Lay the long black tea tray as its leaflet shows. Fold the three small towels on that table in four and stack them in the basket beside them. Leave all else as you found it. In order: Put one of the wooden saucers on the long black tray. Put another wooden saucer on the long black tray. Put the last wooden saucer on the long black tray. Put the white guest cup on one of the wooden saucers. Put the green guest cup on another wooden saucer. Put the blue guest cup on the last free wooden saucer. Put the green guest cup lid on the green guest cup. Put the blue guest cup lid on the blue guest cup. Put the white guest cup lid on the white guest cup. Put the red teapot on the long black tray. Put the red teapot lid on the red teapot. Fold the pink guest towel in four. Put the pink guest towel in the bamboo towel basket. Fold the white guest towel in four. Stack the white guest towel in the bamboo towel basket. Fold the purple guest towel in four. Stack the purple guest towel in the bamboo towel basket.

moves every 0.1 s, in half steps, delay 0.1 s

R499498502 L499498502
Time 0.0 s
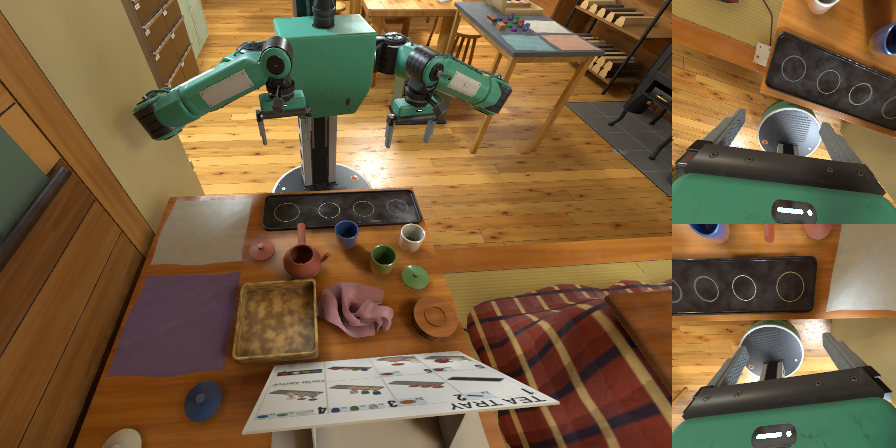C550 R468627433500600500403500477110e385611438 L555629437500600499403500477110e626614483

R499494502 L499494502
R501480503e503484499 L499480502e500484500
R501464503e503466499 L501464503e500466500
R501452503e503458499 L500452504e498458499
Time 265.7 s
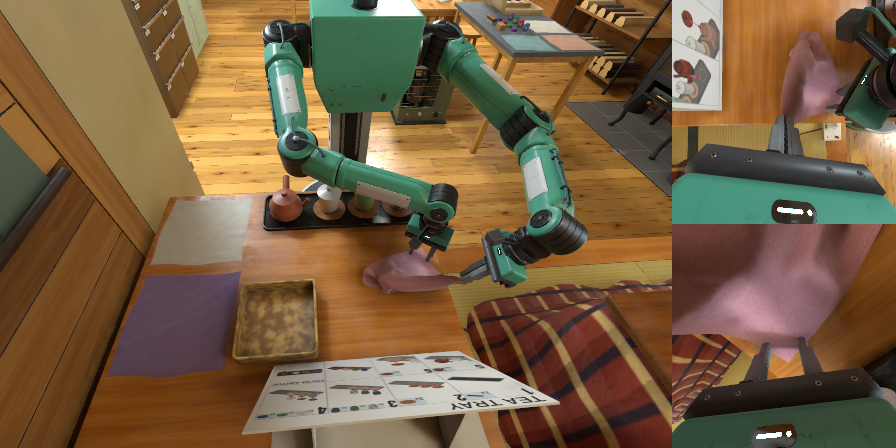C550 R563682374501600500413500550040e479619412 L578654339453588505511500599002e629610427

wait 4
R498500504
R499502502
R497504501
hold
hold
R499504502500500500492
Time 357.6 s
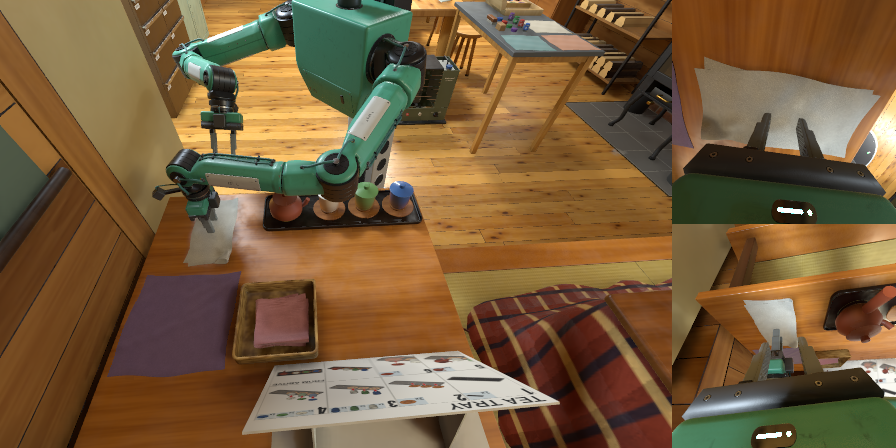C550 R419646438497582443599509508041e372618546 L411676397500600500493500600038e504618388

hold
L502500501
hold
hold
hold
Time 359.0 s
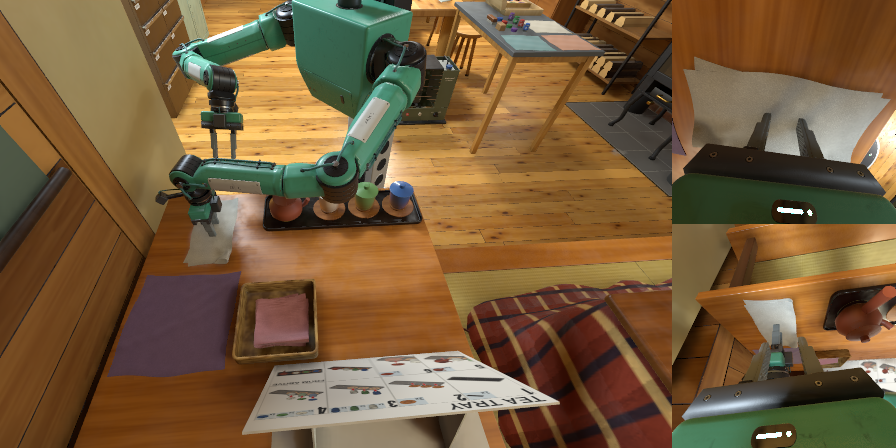C550 R419646439497582443599509508041e372618546 L411680396500600500493500600038e504620388

R500500500 L502506501501498498494
hold
L502506501500500500500
hold
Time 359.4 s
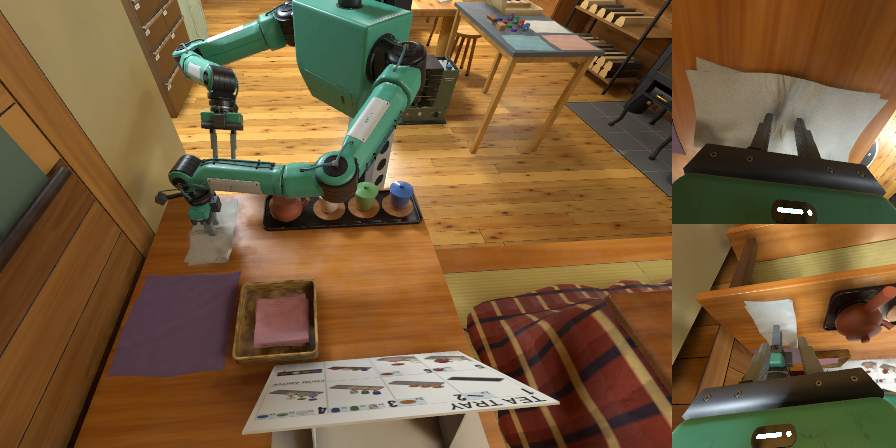C550 R419646439497582443599509508041e372618546 L411680396500600500492500600033e503620389

hold
L502504501
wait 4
L502506501
hold
hold
L502504501
hold
L502506501
hold
L502504501
hold
hold
L502506501
hold
L502504501
hold
hold
hold
L502506501
hold
hold
L502504501
hold
hold
hold
L502506501
hold
hold
L502504501
hold
hold
hold
L502506501
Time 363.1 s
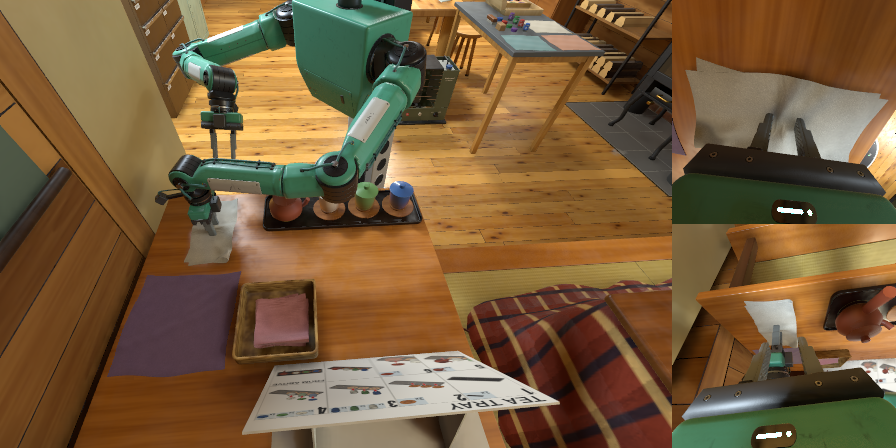C550 R419646439497582443599509508041e372618546 L411680396500600500492500600032e503620389

hold
hold
L502504501
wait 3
L502506501
hold
hold
L502504501500500500491
hold
hold
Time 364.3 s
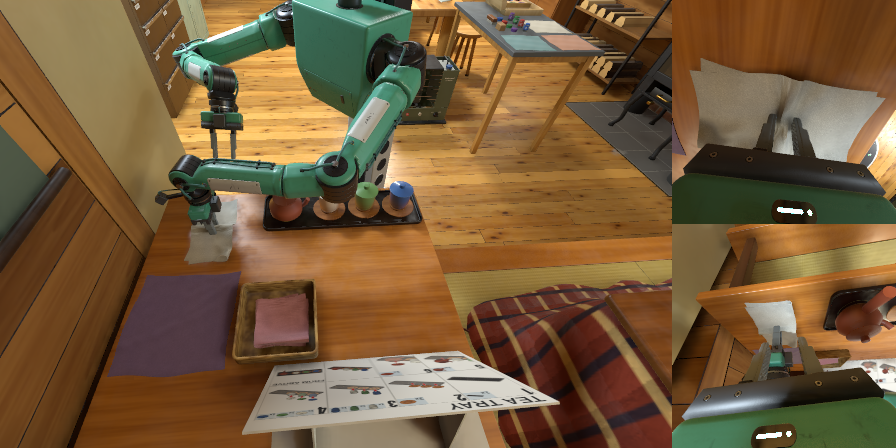C550 R419646439497582443599509508041e372618546 L411680396500600500492500600024e503620389

L504506502
L504506502500500500492
hold
L502504501500500500493
hold
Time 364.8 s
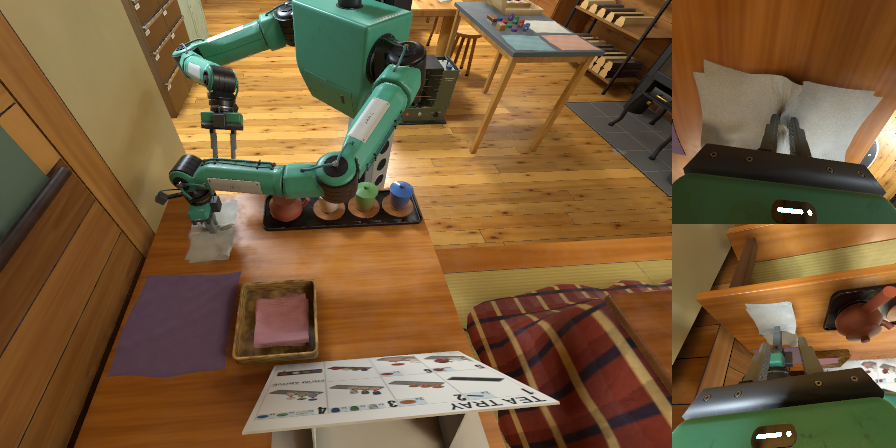C550 R419646439497582443599509508041e372618546 L411680396500600500492500600010e503620389

L502506501500500500495
L502506501500500500495
L504504500
hold
hold
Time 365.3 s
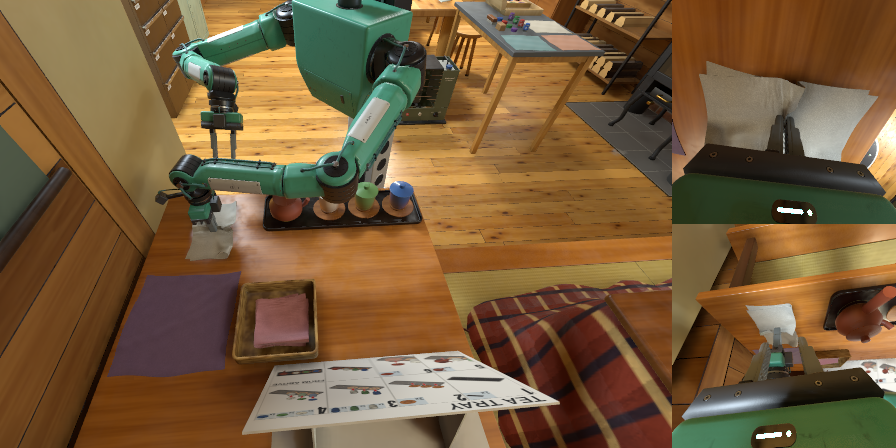C550 R419646439497582443599509508041e372618546 L411680396500600500492500600004e504620388

L504506502
hold
L504506500501500498500
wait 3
L502504501
hold
L504506500
hold
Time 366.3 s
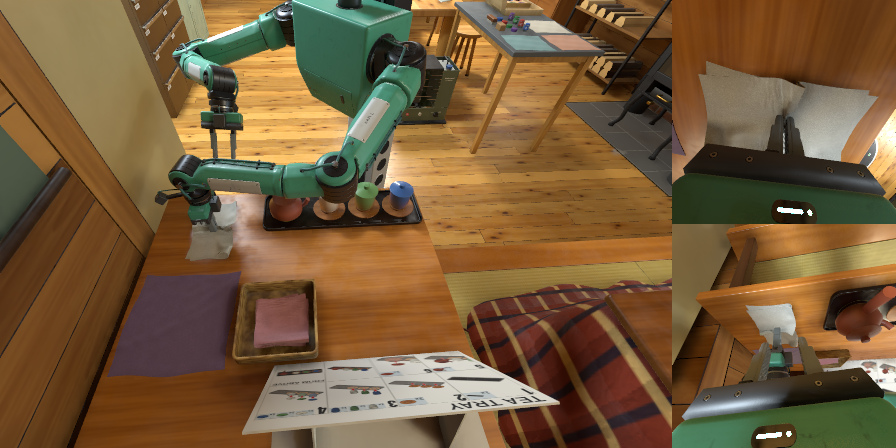C550 R419646439497582443599509508041e372618546 L411680396500600500492500600004e503620389

hold
hold
hold
hold
hold
hold
hold
L504504502
hold
hold
L504506500
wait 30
L502494501
L503488499500502500500
L503474499500504500500
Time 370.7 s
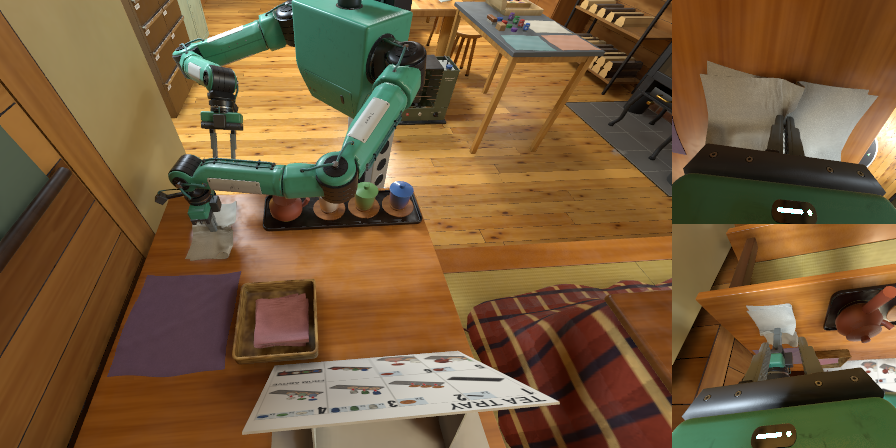C550 R419646438497582443599509508041e372618546 L411679396500600500493500600004e503619388

L504458497500504500500
L502448496500504500500
L502448496500504500500
L504450497500504500500
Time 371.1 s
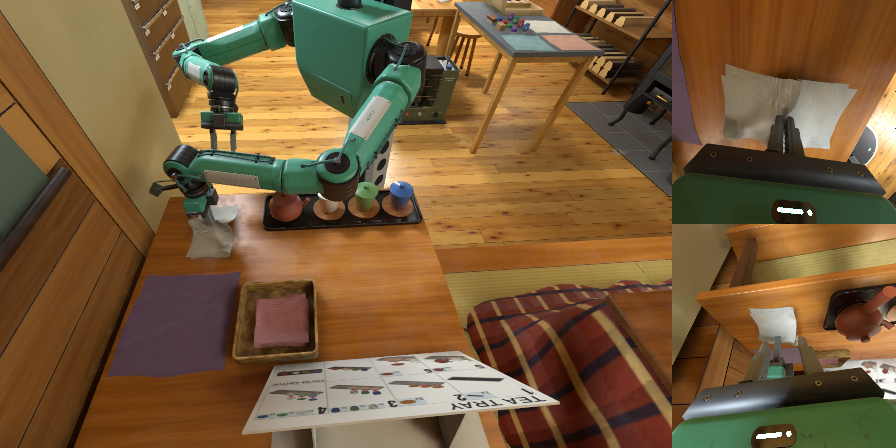C550 R419646439497582443599509508041e372618546 L411669396500600500496500600004e504615387

L504450497500504500500
L503448495500506500500
L504450491500506500500
L506454483500508500500e498474495
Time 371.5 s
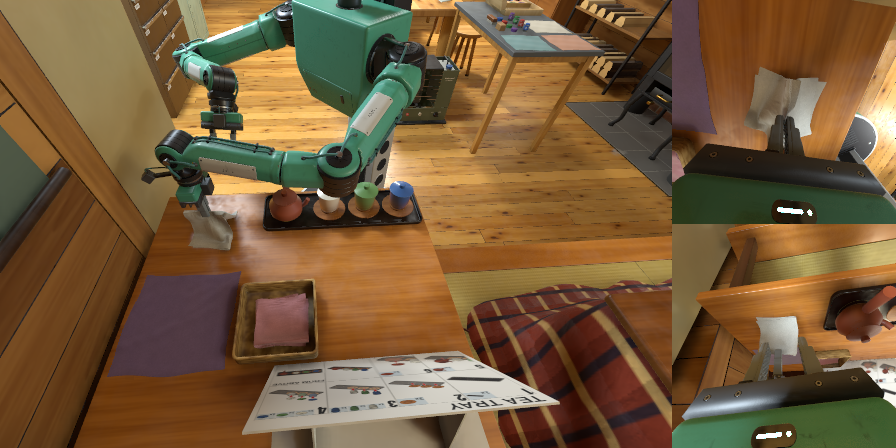C550 R419646439497582443599509508041e372618546 L412658394500600500500500600004e504610386

L507458477500512500500e501472494
L511466470500520500500
L512474461500528500500
L514482453500532500500
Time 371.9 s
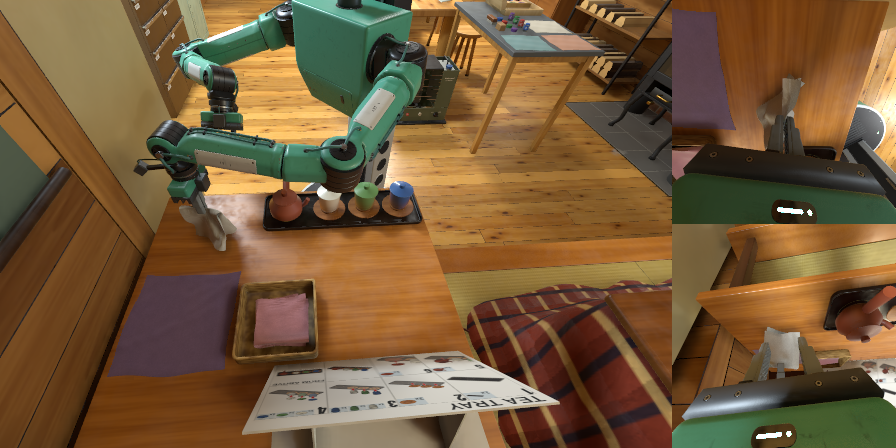C550 R419646439497582443599509508041e372618546 L414651387500600500515500599004e506605384

L516486450500532500500
L517488448500532500500
L517488448500532500500
L517488448500532500500
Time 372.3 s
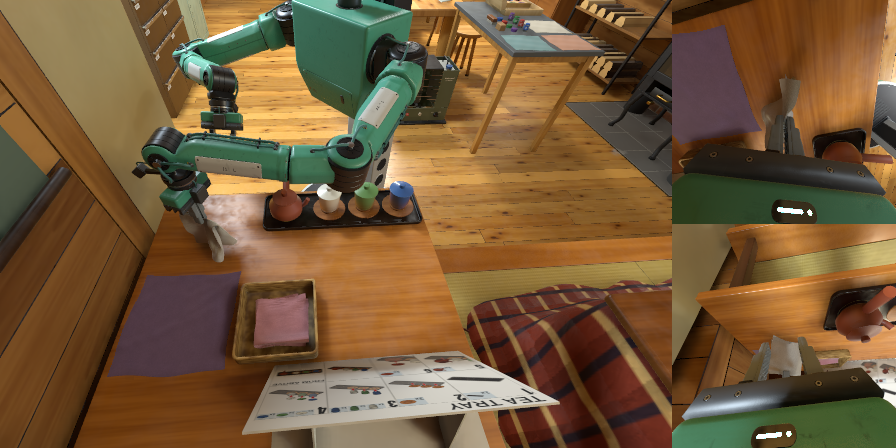C550 R419646438497582443599509508041e372618546 L417648376500600500538500592004e509603382

L517488448500532500500
L517488448500532500500
L517488448499532502500
L517490448499530502500
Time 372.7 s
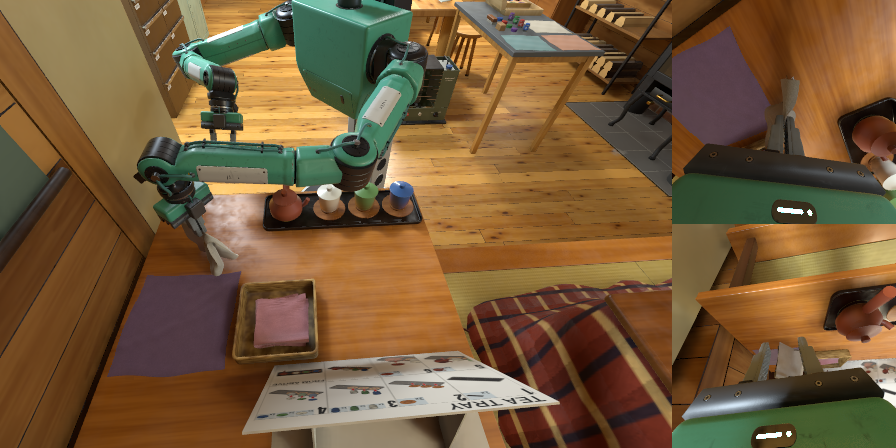C550 R419646438497582443599509508041e372618546 L420646364500600500560500580004e511601380

L519492447500530500500e499484497
L518492449499532502500
L519492447496532503500
L521496448496532503500
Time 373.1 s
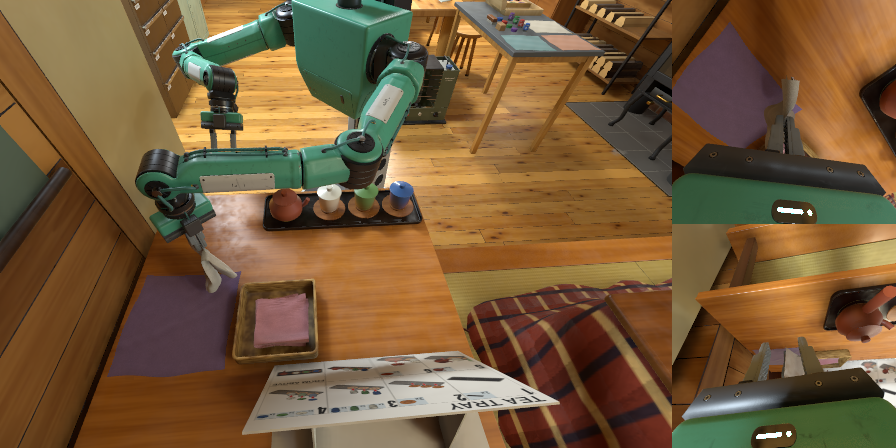C550 R419646438497582443599509508041e372618546 L424645352499600500577501564004e514598379

L522498446498532504500
L522498446498532504500
L523498449498530504500
L523498449498530504500
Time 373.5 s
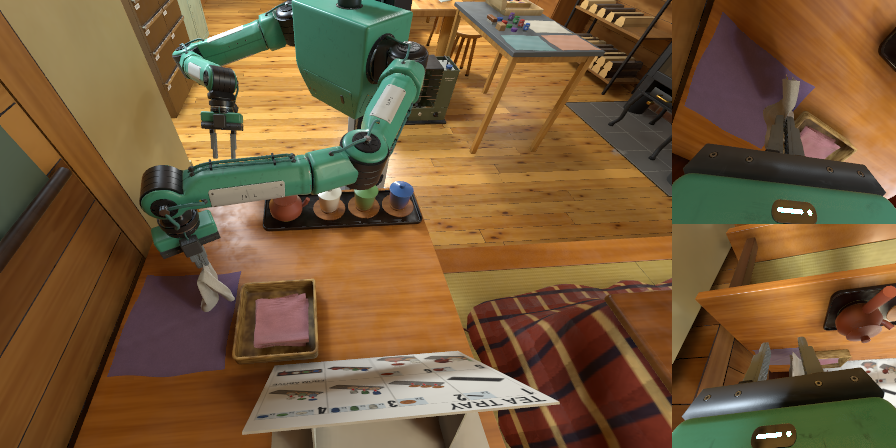C550 R419646438497582443599509508041e372618546 L429645341497600499590503544004e516598378

L524500447497532505500
L524500447497532505500
L523500449498530504500
L518498455498528504500
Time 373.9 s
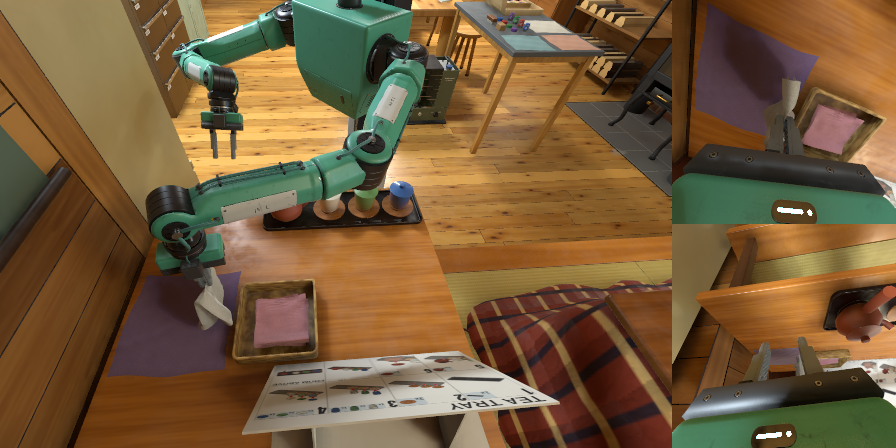C550 R419646438497582443599509508041e372618546 L434645329493600499597507522004e517597378

L516496463498524504500
L512496475497518501500
L510498485497510501500
L505498494499504502500
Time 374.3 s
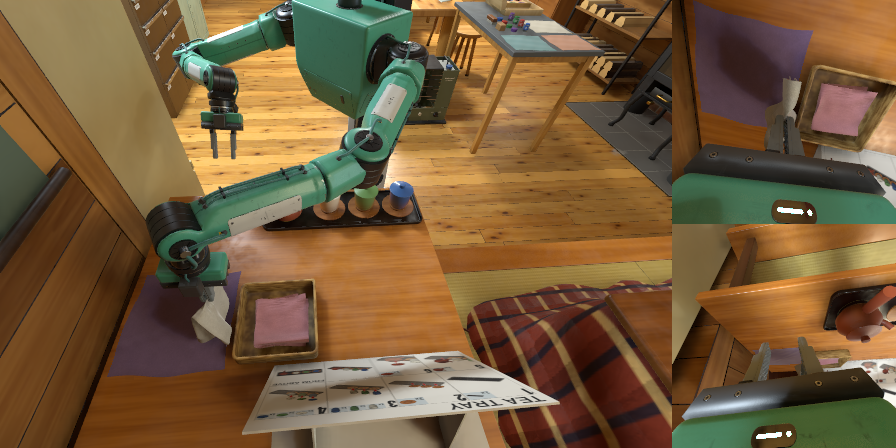C550 R419646438497582443599509508041e372618546 L436645322492600499599508508004e516597378

hold
hold
hold
hold
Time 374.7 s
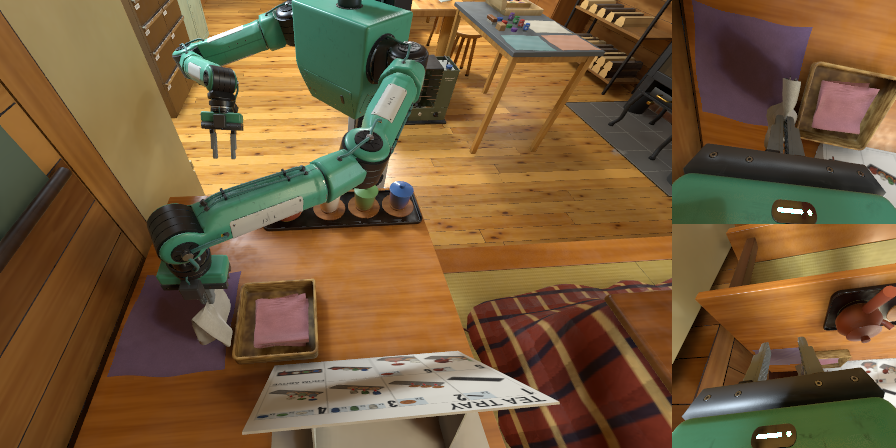C550 R419646438497582443599509508041e372618546 L436645322491600499599509507004e516597378

hold
L509498504
L518496504499502502500
L531496504500502504500e538504485
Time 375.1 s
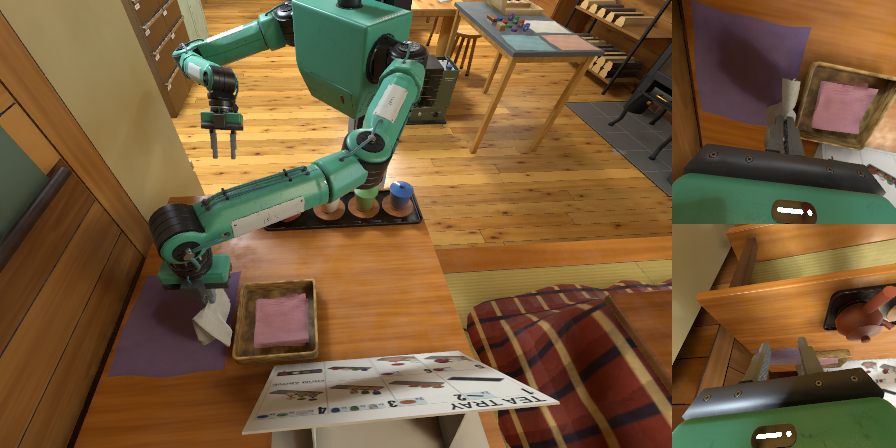C550 R419646438497582443599509508041e372618546 L438645322491600499599509507004e519597377

L541496507500500504500e555502483
L548496506501500507500
L550496507501500507500
L550498507501500507500
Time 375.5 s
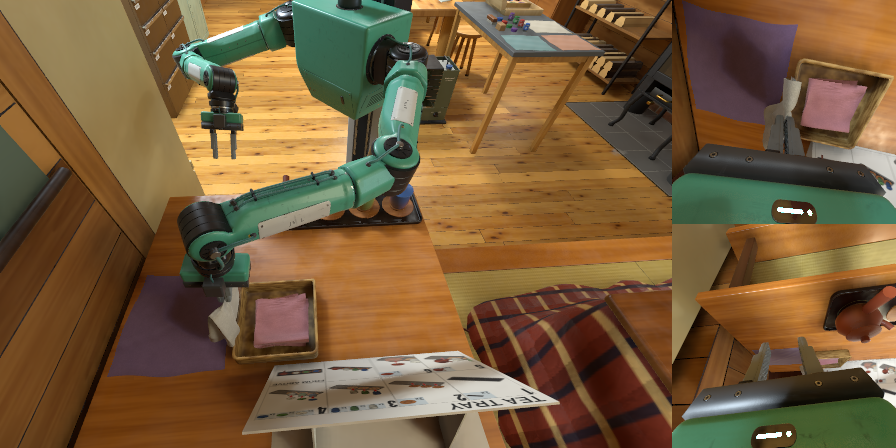C550 R419646438497582443599509508041e372618546 L448645323486599499599514507004e534599373

L548502506500500509500
L540506504500500509500
L531508504500500509500
L524508505500500509500
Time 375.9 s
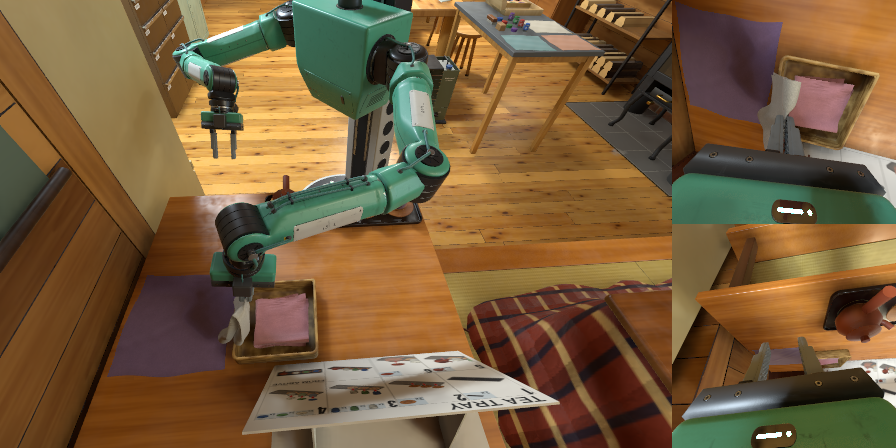C550 R419646438497582443599509508041e372618546 L456646323480598498598520507004e547601371

L522512504500500509500
L521514503499500511500
L521518503499500511500
L521518503500500509500
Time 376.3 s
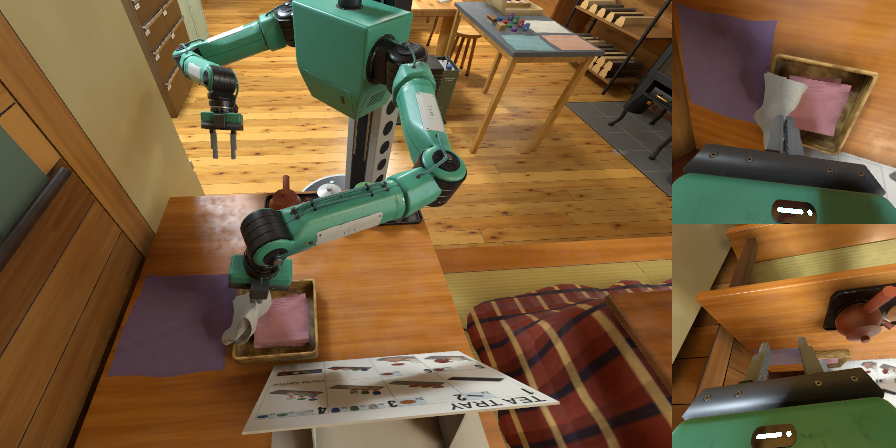C550 R419646438497582443599509508041e372618546 L461650324473596498596528507004e556604372

L520518505500502509500
L518514504498500508500
L518514504499500506500
L518514504499500506500
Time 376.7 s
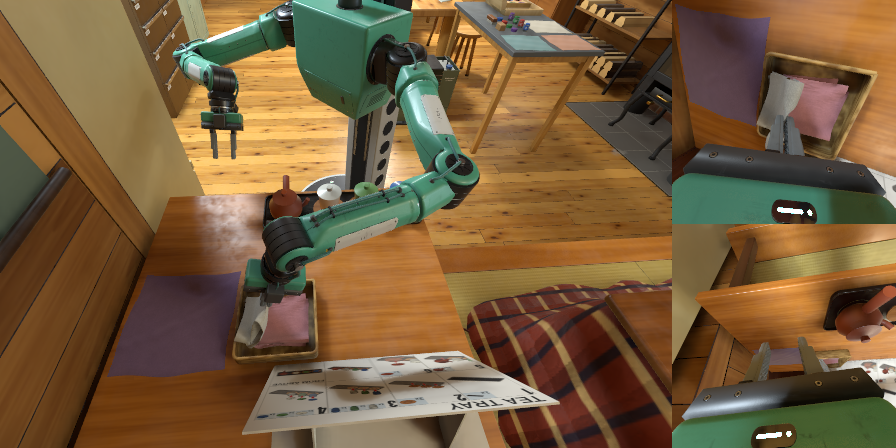C550 R419646438497582443599509508041e372618546 L465654324467594497594533507004e563607372

L518516504499500506500
L518514504499500506500
L516514503500500504500
L517516502500500504500
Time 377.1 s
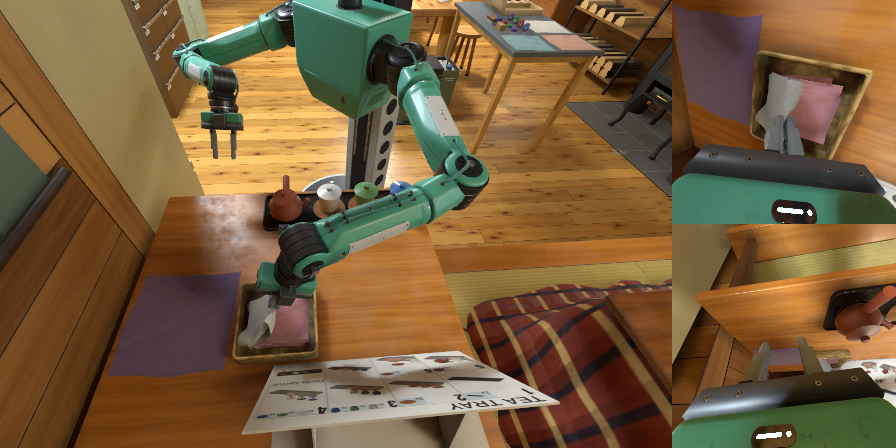C550 R419646438497582443599509508041e372618546 L469658324463593497593537507004e569608374

L516516503499500506500
L518516504501500507500
L516512503501500507500
L516514503499500506500
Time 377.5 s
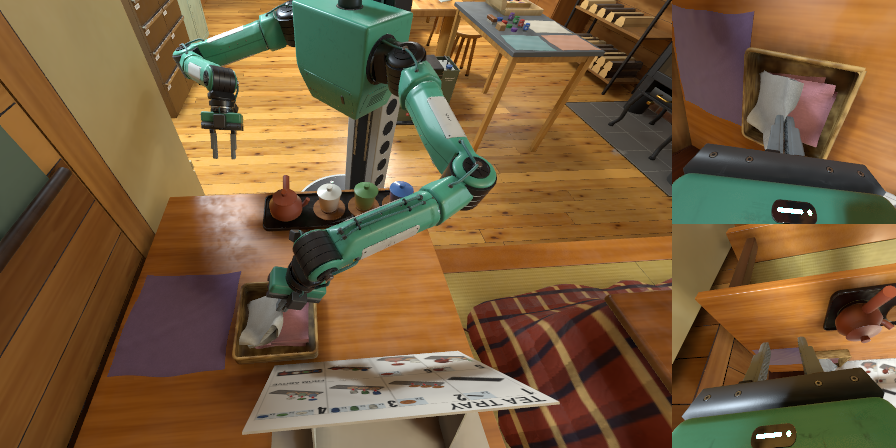C550 R419646438497582443599509508041e372618546 L472662325459591497591541507004e574610375

L516514503
L513514504499500502500e510498503
L512514503498500504500
L514512503500500504500
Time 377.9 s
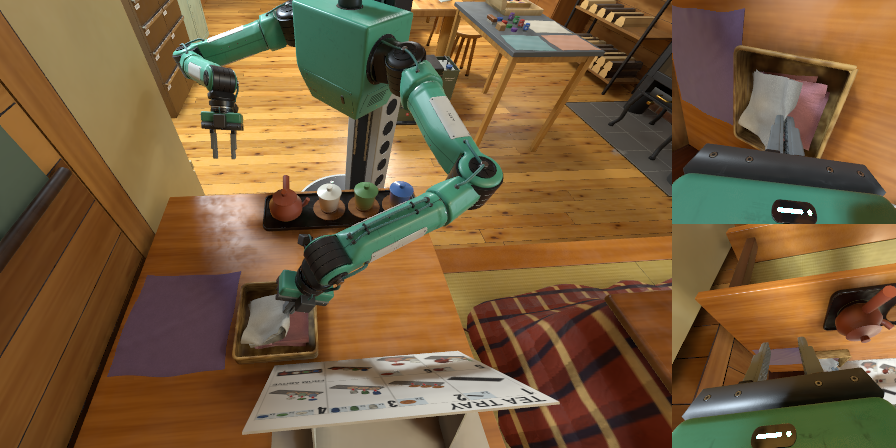C550 R419646438497582443599509508041e372618546 L475666325457590496590544506004e578610376

L514514503
L512514503499500502500
L512514503498500504500
L512510503
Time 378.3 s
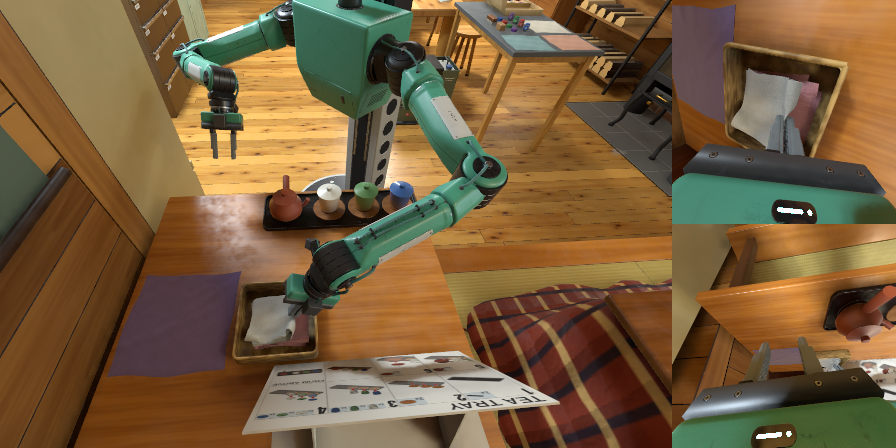C550 R419646438497582443599509508041e372618546 L478670325455589496589545506004e581611377

L512508503501500503500
L507506504
L504504502499500502500
hold
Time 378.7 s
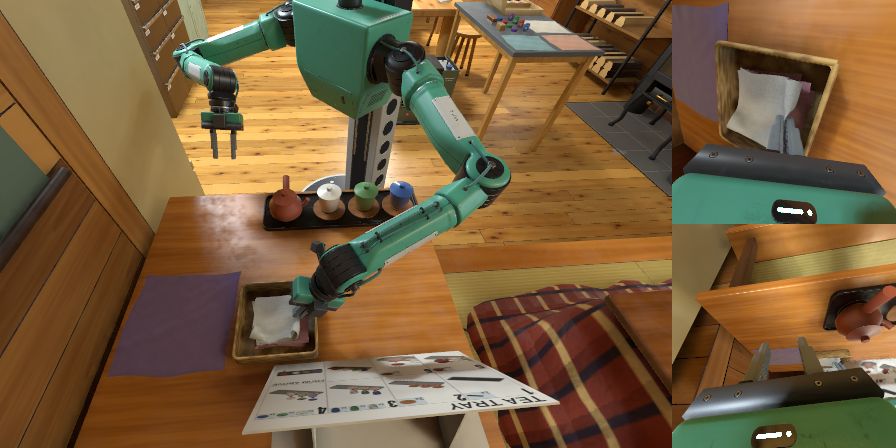C550 R419646438497582443599509508041e372618546 L480672325453588497588547506004e583611377

hold
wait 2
L503500504
L505504503500500500507
L505502503
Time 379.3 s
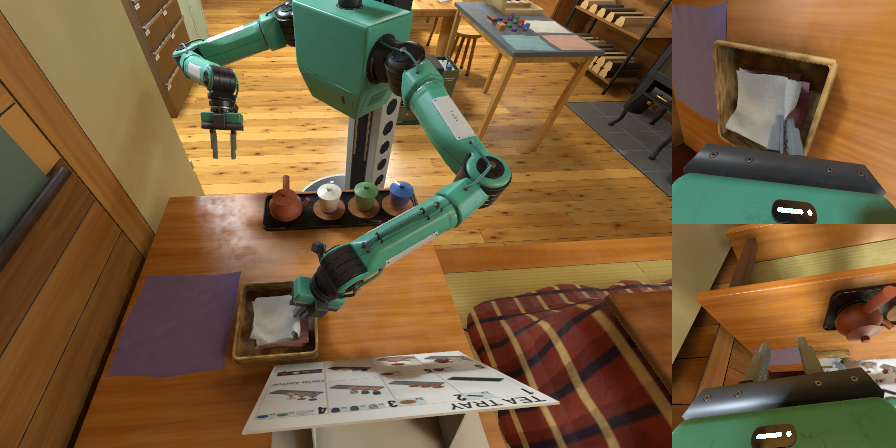C550 R419646438497582443599509508041e372618546 L480672325453588496588547506009e583611378

L505498503500500500511
hold
L504496502500500500506
L505492503
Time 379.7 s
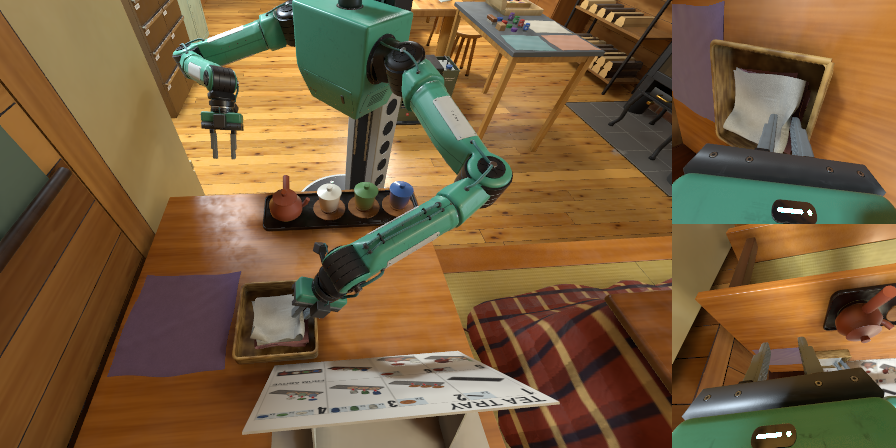C550 R419646438497582443599509508041e372618546 L481672325453588497588547506026e584611378

L505490503
hold
L501494503
hold
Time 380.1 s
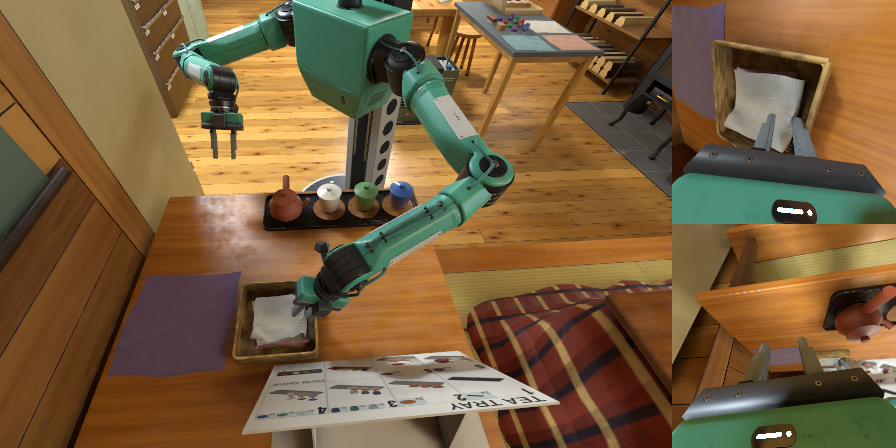C550 R419646438497582443599509508041e372618546 L482671325453588497588547506026e585611378

hold
L501494503499500497500
L501490503
L501484503501500494500
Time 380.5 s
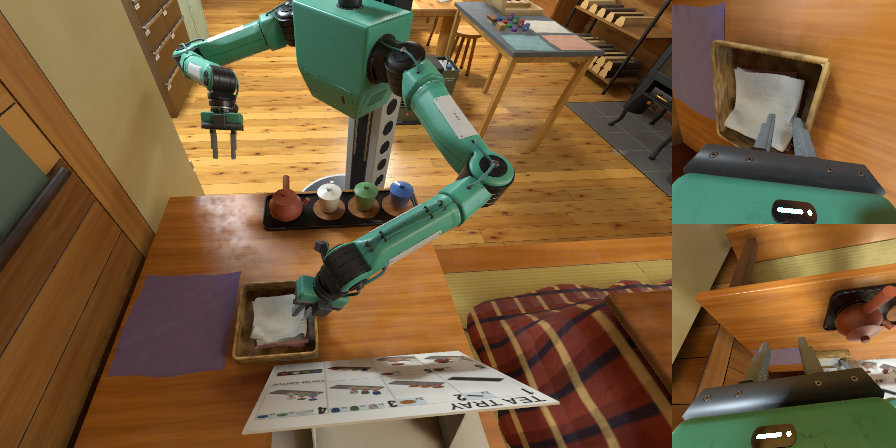C550 R419646438497582443599509508041e372618546 L482671326454589497589546506026e584611378

L502478501500500491500
L502474501499500488500
L500474500499500488500
L496476500501500489500
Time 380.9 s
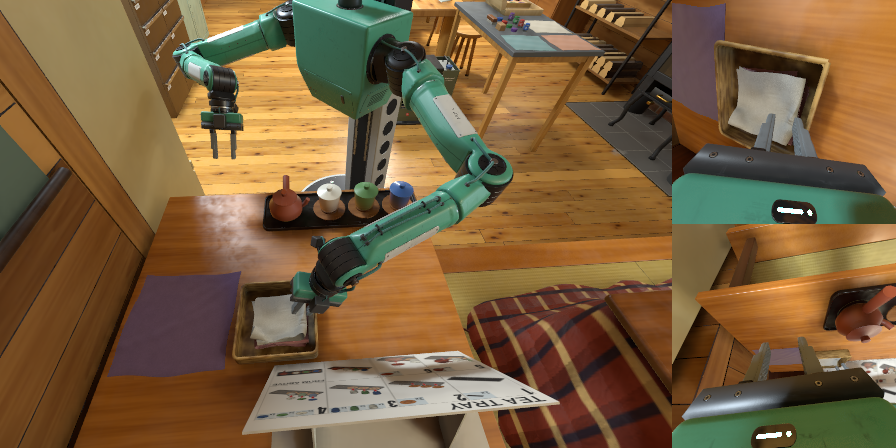C550 R419646438497582443599509508041e372618546 L482666325461592496592539506026e582609377

L491476500501500489503
L483470498499500484500
L475466497499500479504
L465462494498500477500
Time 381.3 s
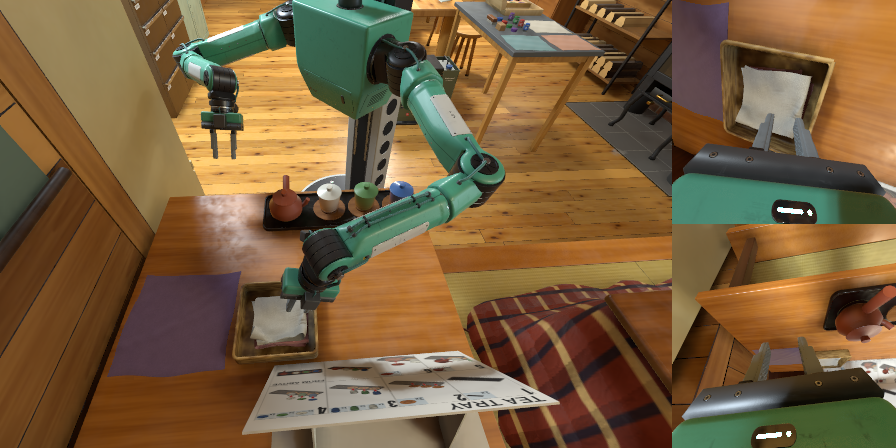C550 R419646438497582443599509508041e372618546 L479660324472596497596528507034e574607374

L461460492496500476503
L461458492496500476500
L461460492498500477503
L463464493497500479500
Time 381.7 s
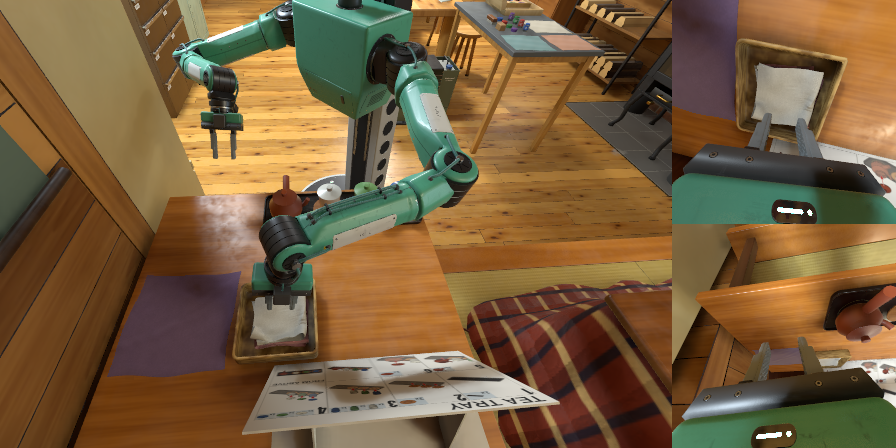C550 R419646438497582443599509508041e372618546 L470652322490599496599511507040e556603371

L469468496498500481500e427472500
L479476497497498487500e446478500
L487482498499498493500
L497492501500500496500
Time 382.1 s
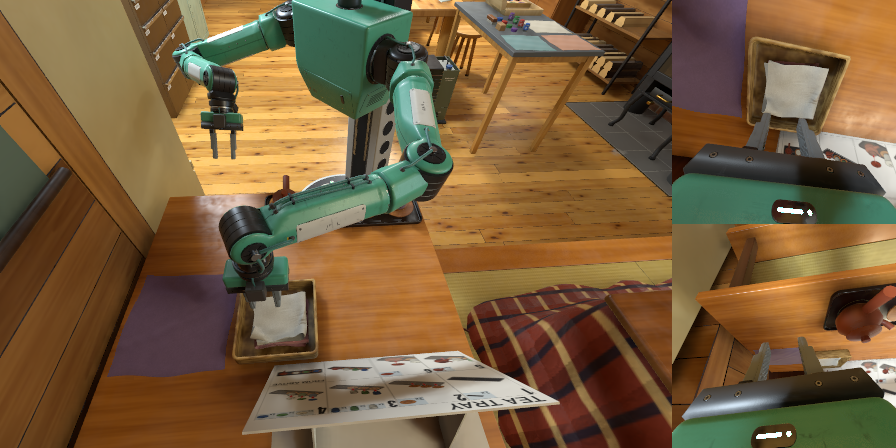C550 R419646438497582443599509508041e372618546 L465647320500600495600501507040e545599371

L498496504
hold
L501498503
L502498501499500502506
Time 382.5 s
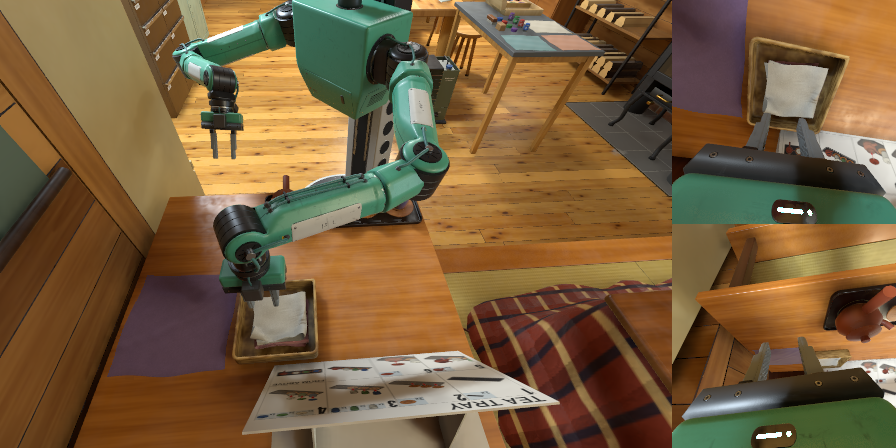C550 R419646438497582443599509508041e372618546 L465647321501600495600500507040e544599371

L503504499
L506510496500500500516
L511518492503500499500
L514526489504500500516
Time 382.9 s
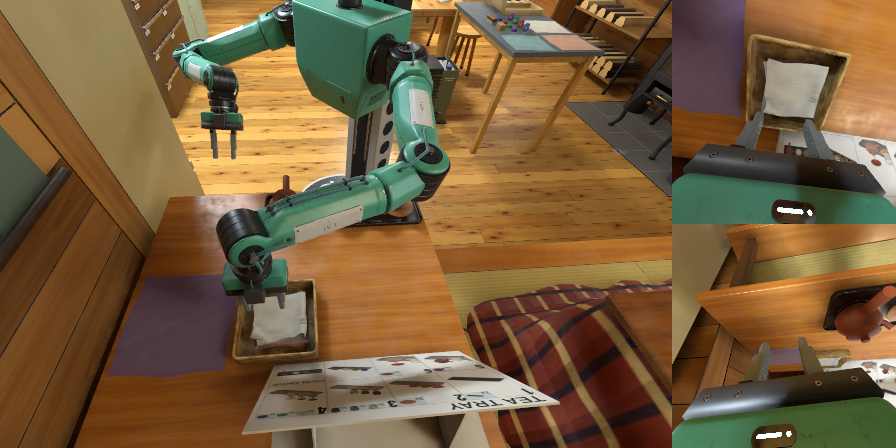C550 R419646438497582443599509508041e372618546 L466650319500600496600500507059e545600371

L518530486504500502500
L518532486504500502515
L515534487
L512534490503500499500
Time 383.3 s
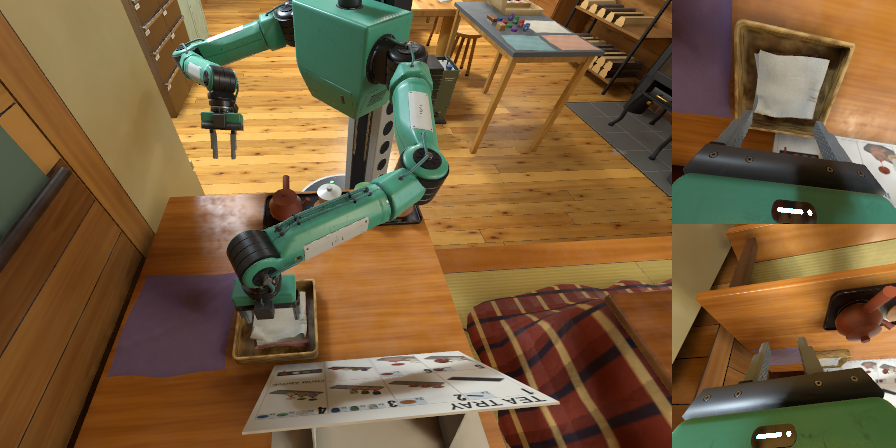C550 R419646438497582443599509508041e372618546 L470657316500600499600501507090e545603372

L510530494
L506526496
L504522497
L503522499
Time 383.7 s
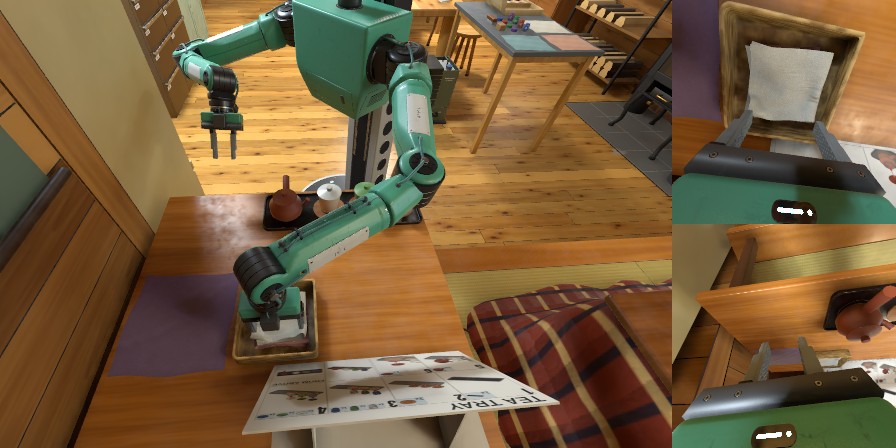C550 R419646438497582443599509508041e372618546 L471664314500600500600500507090e544606372

L502522501
L501522503
L501522503
L501524503
